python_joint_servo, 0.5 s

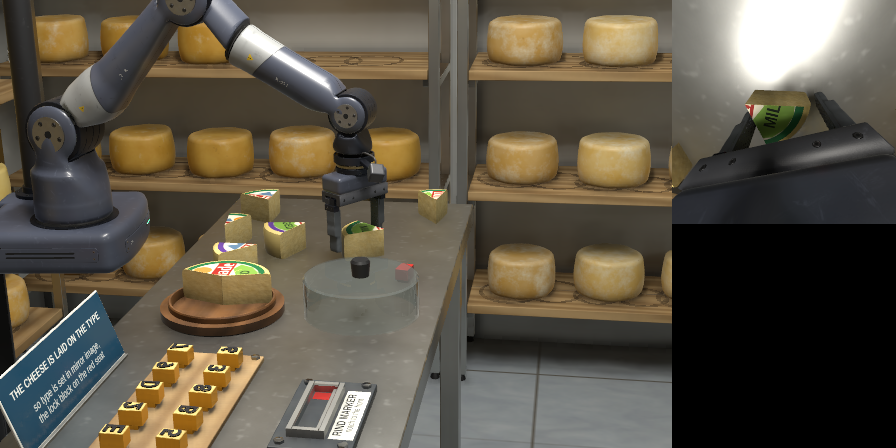R joints 14 53 66 0 61 30, 599 -136 33, 1 0 -100, -70 -71 -1, 85. Torso joints 509. Base. Camera 707 -1968 655, -7 95 -31, 100 7 -3
arm.servo_j([0.249, 0.929, 1.148, 0.003, 1.057, 0.531])
arm.gripper.move(0.085)
torso.move(0.509)
base.move(0.000, 0.000, 0.000)

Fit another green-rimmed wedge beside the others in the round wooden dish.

arm.servo_j([0.246, 0.929, 1.152, -0.006, 1.049, 0.539])
arm.gripper.move(0.067)
